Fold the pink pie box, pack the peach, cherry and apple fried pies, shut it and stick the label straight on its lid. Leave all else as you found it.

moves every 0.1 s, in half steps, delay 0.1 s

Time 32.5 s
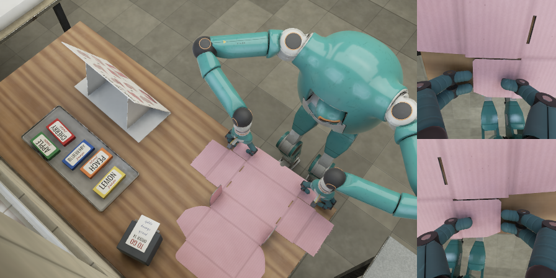C562 R535866427506600495421508561045t500469629i512530630m488531630e495791493 L601866375493600505421492561045t500532629i512470630m488470630e673799343

R515510492i500497502 L489510509
R511502493493500491500i500494501m500494501 L491502507507502507500i500505502m500505502
R511490495488500484500i500492501m500493501 L491488507512500514500
R511478495484500480500i500491500m500491500 L491478507516500520500i500507501m500507501
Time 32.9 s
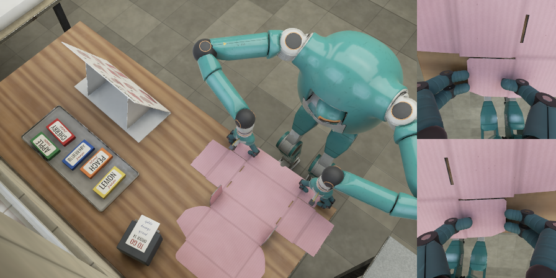C562 R536865426506600494422508562051t500469629i512536632m488537631e496792492 L600865376493600505422491562050t500532629i512465631m488465631e672799343

R511470493483500478500i500489499m500489499 L491470505517500522500i500509499m500509499e546478504
R514456488477498473500i500488498m500488498 L487456510523502527500i500512497m500512497
R520446482470498464500i500486497m500486497 L480446518530502536500i500513496m500513496
R531444474463498455500i500484496m500484496e507488559 L469442526537500545500i500516495m500516495
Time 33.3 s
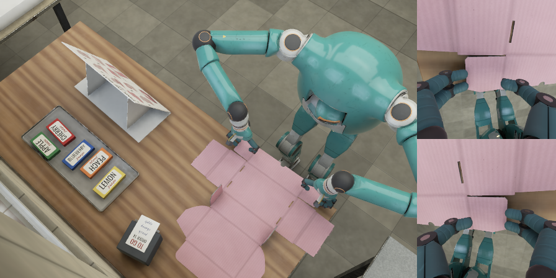C562 R537859426521596484425527560052t500469630i512538633m488538633e495790503 L599859377479596517424473559053t500531629i512462634m488462634e682795344

R543450465460500451500i500482495m500482495e506498551 L458450533540500549500i500518495m500518495
R554468456460500451500i500480495m500480496 L446466544540502549500i500520496m500520496
R554494454465498455500 L444492543537502543500t500500501i500511500m500511500
R550506454483500478500i500499502 L446506542518500520500t500499500
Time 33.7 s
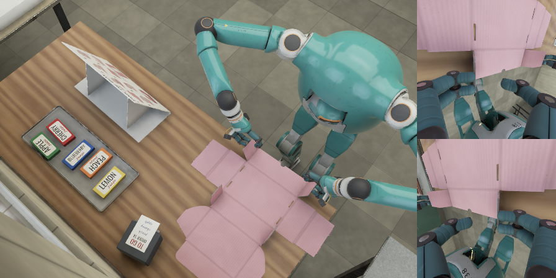C562 R545847421548579461439562549035t500469630i512521626m488521626e496788514 L592846382451579538439438549035t500532629i512479625m488479625e694793347

R548514458505500509500i500507503m500501502 L451514538495500493500i500499502m500493503
R547530462519500525500i500510503m500504502 L455528539481500477500i500496503m500490503
R541540465524502531500m500506503 L458542533473500470500i500494503
R532550472524502531500m500507502 L465550526474500469500i500493503e382508493
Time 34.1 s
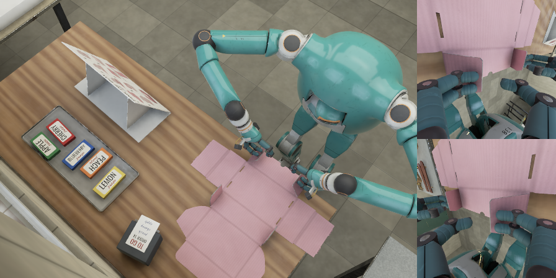C562 R555850412549578462439563548037t500469630i512524629m488520629e495793501 L581850391451578540439437548036t500531629i512480628m488476629e681800344

R523556479522500531500i500503501m500507502 L475556519475498471500i500493502m500497501
R514542488517500522500m500506501 L486542512480498479500i500493501
Rm500506501 L493518507t500503502i500494501
R502480502503500504500t500495501i500503501 L502482500497502496500t500506502i500494501
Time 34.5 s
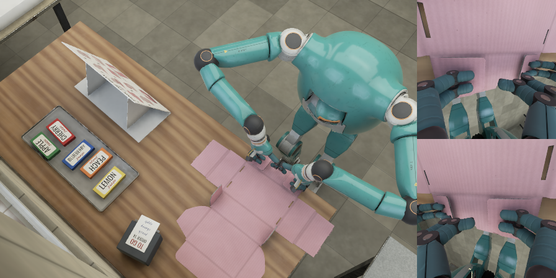C562 R559861408531592475428540557037t500473629i512528630m488526630e497794482 L577861394468592525428460556037t500527628i512473631m488471630e661802343

R489450511507500507500t500493501m500506501 L513452492493502491500
R467440526509500511500i500501500 L531442474491502489500t500506501
R448454544509500511500t500498500e494452546 L552454458491500489500t500502500
R438476547511500511500t500501500m500499500e496462548 L557476449491500489500t500499500i500502500
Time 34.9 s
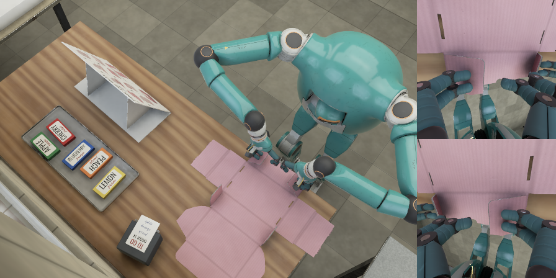C562 R556853411527594478427535558047t500468630i512531631m488532631e497788484 L580853391473594521427465558046t500532630i512468631m488470631e662797343

R433492536511500511500m500498500 L551490444490500487500t500498499i500502499
R428494497509500509500 L521492430491500489500i500502499
R427490453 L482486415495500493500
R451490423 L478490404i500501500
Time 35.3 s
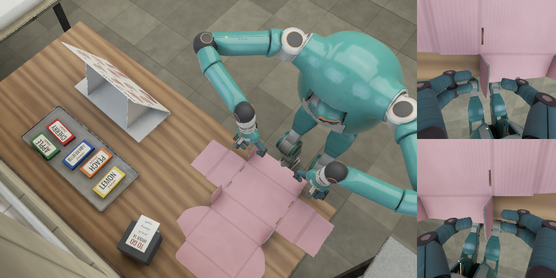C562 R541850416519597484424525561045t500469629i512531631m488531631e496783492 L590849379480597515424475560045t500531630i512469631m488470631e671791343

R486498416498500498500 L500502401
R529506411495500495500 L532514401502500502500e552494504
R562516409493500495500e523518410 L557522400503500504500e569494509
R571532416495500495500e529522411 L565530401505500507500e571498511
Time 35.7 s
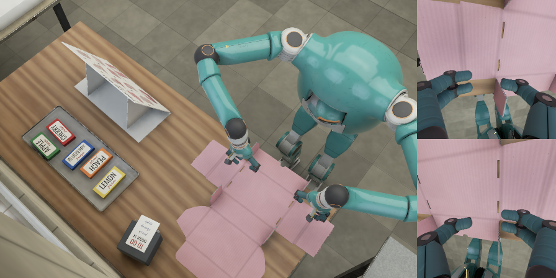C562 R540850396522596483425528560045t500469629i512531631m488531631e500787473 L592849355480597516424475560044t500531629i512470631m488470631e680790344

R563546431 L560536409505500509500
R546554453496500498500 L546548425509500511500
R525556475495500495500 L529562449512500516500
R509552491493500493500 L513562473510500513500
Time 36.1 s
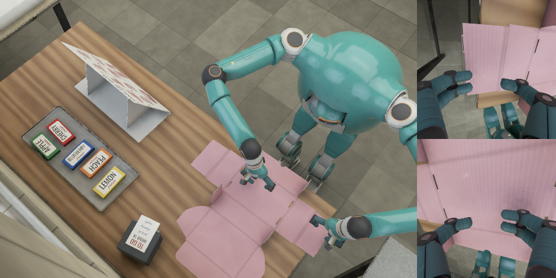C562 R551858384524595481425530559045t500469629i512531631m488531631e505792461 L602857339474594521426467559044t500531629i512470631m488470631e689791346

R502546500491500491500 L505550489507500509500
R500534504i500500501 L500530498503500506500
R500534504499500496500
Ri500502502
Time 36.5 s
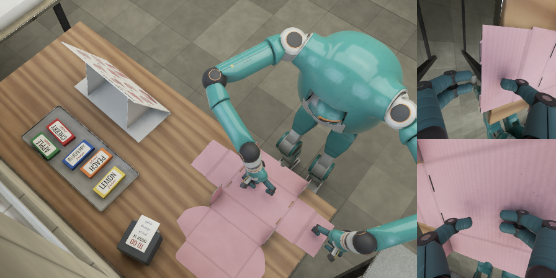C562 R552863383527593477427536558042t500469629i512528629m488528629e505797462 L604867336467591526429458557044t500531629i512470631m488470631e691797347

Ri500503503m500503503
Rm500504503
Ri500504504m500504504
Rm500505504
Ri500505504m500506505 L497502496
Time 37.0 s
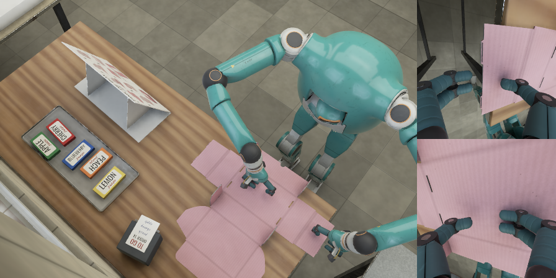C562 R552863383526594478426534559042t500469630i512528629m488527629e505797462 L604867336466591526429458557044t500531629i512470631m488470631e691797347

Ri500505504
Ri500506505m500507505
R502532502
Ri500507505m500508505
Rm500508505 L492500499
Ri500507505 L481502508
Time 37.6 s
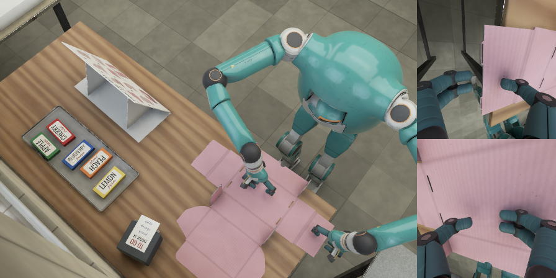C562 R552863383526594478426534558042t500469630i512528630m488528629e505797462 L604867335466591526429458557044t500531629i512470631m488470631e691797346

Ri500508505m500509506 L470500514
L468492516502502500500
Rm500510506 L474478511503502504500
Ri500509505 L483460506509500509500
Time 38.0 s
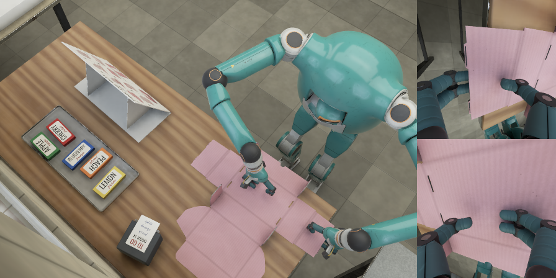C562 R552863383526594478427535558042t500469630i512528630m488528630e505797462 L598866339466590527430457557044t500531629i512470631m488470631e687798346

L487444506512500514500
Ri500509505m500511506 L483442510512500516500
Ri500510505 L474446517512500514500
Rm500511506 L467452524509500509500
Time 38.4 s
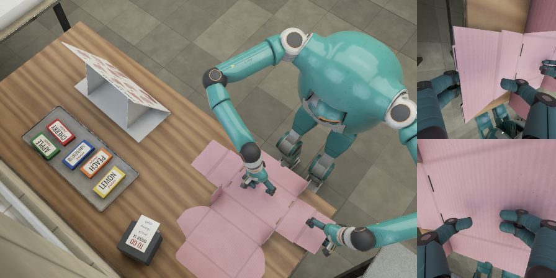C562 R552863382526594477427535558043t500469630i512529630m488528630e505797462 L596855341458585533434447554044t500531629i512470631m488470631e689796346

Rm500512506 L462460532e484484496
Ri500510505 L457474539i500501499m500501499
L457488537
Ri500510505m500512506 L475498521
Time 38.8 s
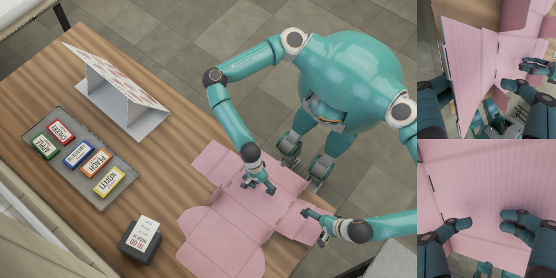C562 R552863382527594477427535558043t500469629i512529630m488529630e505796462 L588846348455582536437443552045t500531629i512469631m488469631e686793345

Ri500511505 Lm500501500
Rm500513506
L496502498i500501500
L503508494
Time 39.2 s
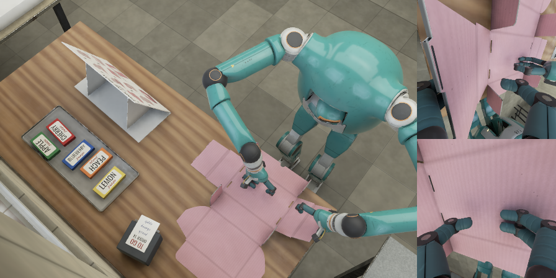C562 R552863382527594477427535558043t500469629i512529630m488529630e505796462 L585846351455582536437443552044t500531629i512470630m488470630e684794345

Ri500511505m500513506 L522526485500498500500i500502500
L535546480500498498500m500501500
L523560491499498496500
Ri500511505m500514506 L504554502495500493500
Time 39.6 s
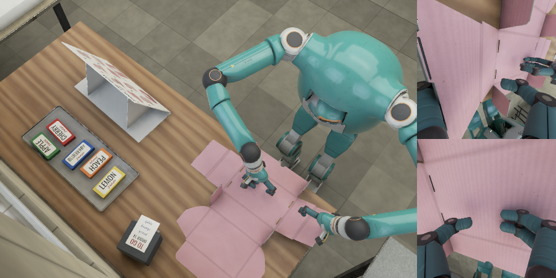C562 R553863382527594477427535558044t500469629i512530630m488529630e505797462 L589851349455582535436443551044t500531629i512471630m488470630e687795346

L484526516499500496500
L470494527502500500500
L468466528503500504500i500501500m500501500
L469450524
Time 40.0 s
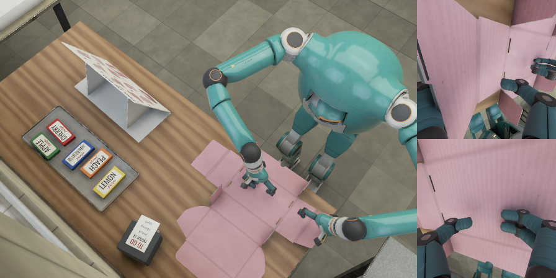C562 R553863382527594477427535558044t500469629i512530630m488530630e505796462 L589856350457583534435445552044t500531629i512470631m488470631e686797345

L465446526496498498500
L456452529493500491500
L449460534488500484500
L445470537482500480500e416472492
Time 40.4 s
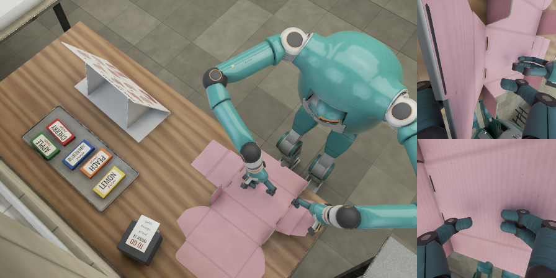C562 R553863382527594477427535558044t500469629i512530630m488530630e505797462 L582845357458585533434447553044t500531629i512470631m488470631e680794344

L442482541479500475500e398470497
L447492538481500475500
L467496520488500484500
R497528506 L499504496499500496500
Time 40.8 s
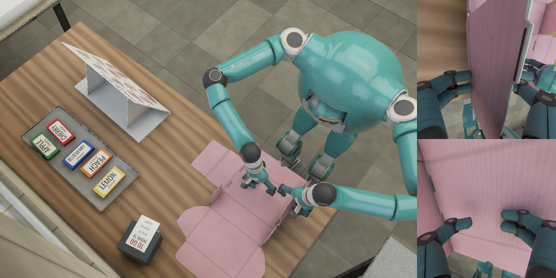C562 R553863382527594477427535558044t500469629i512530630m488530630e505797462 L570841366475595519426468559044t500531629i512470631m488470631e658788343

R495506505 L534508468505500507500
R482484514500500498500i500510505 L559512451511500511500
R449470538504500502500 L567518444512500514500
R424466559507498507500i500499499m500505501 L560506453511500511500
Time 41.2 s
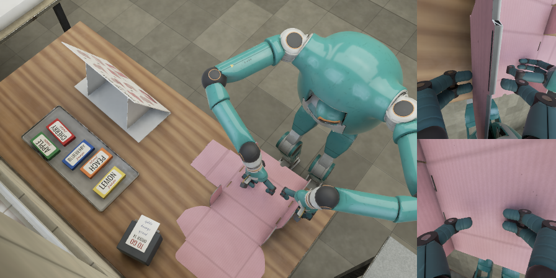C562 R551861383527594478427535559051t500469629i512537635m488537635e504795463 L577842360471593522427464558044t500531629i512470631m488470631e668789343

R411470567509498509500i500493496m500492496 L540462469503500504500
R409478569509500509500i500491496m500489495e479468568 L518420484496500498500
R406492571507500509500i500494497m500490496e481476574 L500402496493500491500i500499500
R406502571505500507500m500494498e485484573 L484412512492500487500e460456501
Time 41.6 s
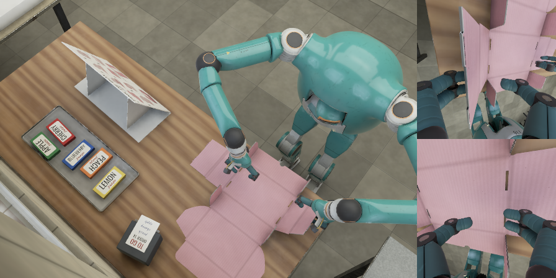C562 R533855397521596483424526560049t500469630i512533632m488536633e499789477 L586834353467591525429459557044t500531629i512470631m488470631e679786344

R404508573507500505500m500497499 L455444541488500482500
R405506569505500505500 L428478562484500482500
R407516569505500505500 L416522574488500484500
R416520558505500507500 L418546574493500491500
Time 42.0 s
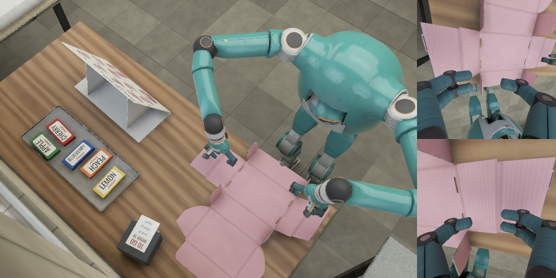C562 R512855412516598487423521561045t500469629i512531631m488530631e496786493 L577822360478596517425472560044t500531629i512470631m488470631e663779344

R435536538505500507500 L425562571497500496500
R457548519 L434572564e419526518
R479546505 L449586550502500502500
R494532501 L464596534503500506500
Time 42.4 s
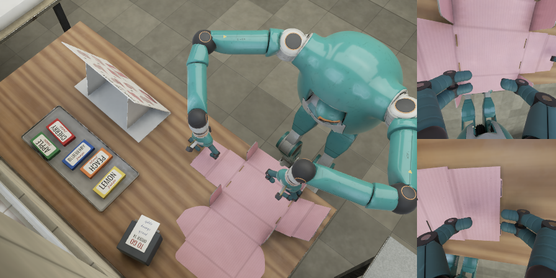C562 R497862420513599490423517561045t500469629i512531631m488530631e495788499 L561834375483598514423478560044t500531629i512470631m488470631e642783347

R500516500 L477604521505500509500
R502512500502500500500 L484602514507500509500
Rm500501501 L491582509509500511500i500501500
L496564503509500511500
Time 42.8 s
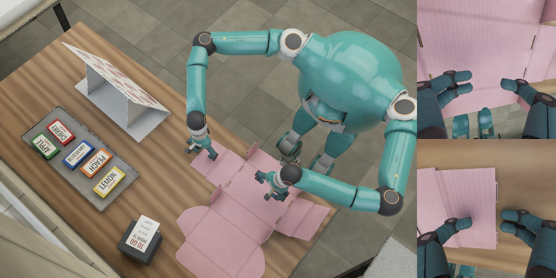C562 R496866420512599490422515561044t500469629i512529630m488529630e495790498 L554855381478596517424473560044t500531629i512470631m488470631e638795348

Ri500501502m500502502 L500548500509500511500
L500538498507500509500
Ri500501502m500502502 L502534498i500498501m500498501
Rm500502502 Li500497502m500497502
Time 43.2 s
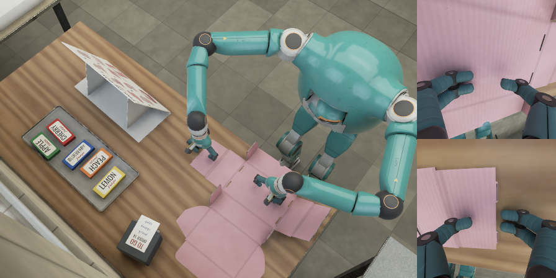C562 R496865420511599490422515561044t500469629i512530630m488529630e495790498 L553863381471593521427464558041t500531629i512472629m488472629e641802347

Lm500496503
Rm500503502 Li500496503m500495504
R502510496 Li500495503
R507510493500500498500i500502502 Lm500494504
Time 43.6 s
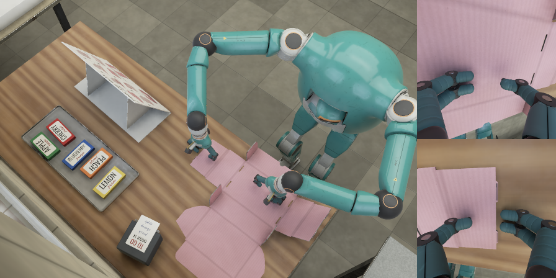C562 R496865420511599490422515561044t500469629i512529630m488529630e495790498 L553863381472594520426466558041t500531629i512473629m488473628e640802347

R514512488 Li500494504m500494505
R516512482502498500500m500502502
R516512482 Li500494504m500493505
Li500493504m500493505
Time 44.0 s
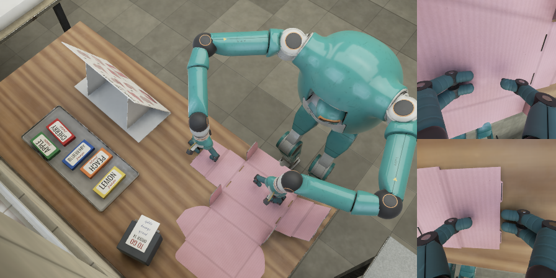C562 R498865419510599491422513561045t500469629i512531630m488531630e495790496 L553863381473594520426466558041t500531629i512472629m488472629e640802347

R507508493497500494500i500499502 Lm500492505
R505498493490498485500i500498502m500498502 Li500492505m500492506
R505488495483498478500 Lm500491506
R502480496479500473500i500496501m500496501e500496534
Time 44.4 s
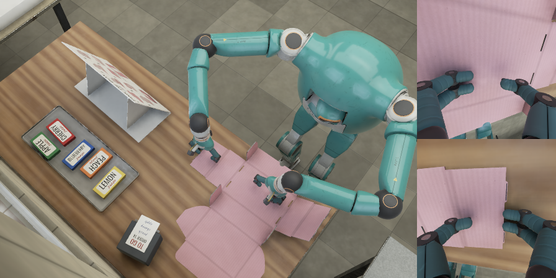C562 R499865418513599489422517560048t500469630i512534632m488534632e495790497 L553863381472594520426466558041t500531629i512472630m488472629e640802347

R503472494476500469500i500494499m500495500 Li500491505
R505464493472500466500i500493498m500494499 Lm500490506
R512458485472500466500m500493498
R525454475479500473500i500491497m500492497 Li500490505m500490506
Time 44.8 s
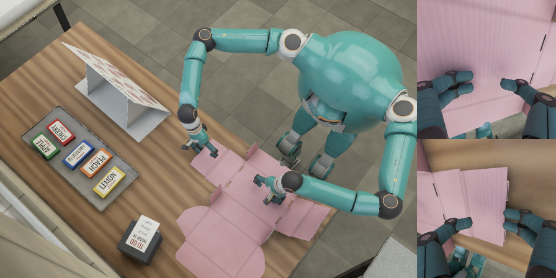C562 R499859418533591474428542556049t500469630i512535633m488535633e495790505 L553863381472594520426466558042t500531629i512472630m488472630e641802347

R541454463486498482500i500490497m500491497 Lm500489506
R556460455491498489500i500489497m500490498
R567476450m500490499 Li500491505
R571496450i500495501m500495502
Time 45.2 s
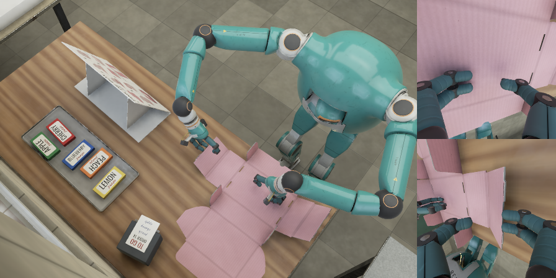C562 R505846413543583464434556551040t500469629i512526627m488526627e495789505 L553862381472594521426465558043t500531629i512470630m488471630e641802347

R560508459i500500503m500501504 Lm500489506
R533510478i500505504m500505505 Li500490505
Ri500506502m500504503
R500502496i500506502m500504502 Li500489505
